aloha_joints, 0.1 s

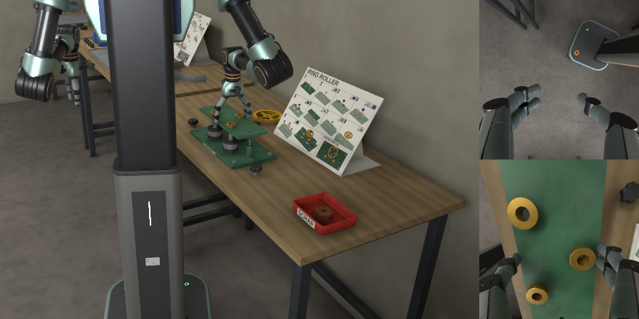R joints -39 28 130 21 -88 86, 218 -305 979, 0 0 -100, 37 -93 0, 114, tips 0 -67 146, 12 64 147, -12 64 147. L joints -23 16 133 15 -109 30, 284 271 1041, 0 0 -100, -95 -33 0, 55, tips 0 37 145, 12 -35 147, -12 -36 147. Torso joints 945. Base. Camera -1536 -80 1687, 88 -13 -45, -13 -99 3
[-0.393, 0.275, 2.328, 0.269, -1.906, 0.532, 0.44, 0.000, 0.037, 0.145, 0.012, -0.035, 0.147, -0.012, -0.036, 0.147, -0.683, 0.482, 2.269, 0.363, -1.529, 1.495, 0.90, 0.000, -0.067, 0.146, 0.012, 0.064, 0.147, -0.012, 0.064, 0.147, 0.945, 0.000, 0.000, 0.000]

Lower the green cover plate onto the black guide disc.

[-0.395, 0.279, 2.328, 0.273, -1.903, 0.535, 0.45, 0.000, 0.038, 0.145, 0.012, -0.036, 0.147, -0.012, -0.036, 0.147, -0.681, 0.453, 2.241, 0.341, -1.511, 1.468, 0.78, 0.000, -0.037, 0.148, 0.012, 0.041, 0.149, -0.012, 0.040, 0.149, 0.945, 0.000, 0.000, 0.000]
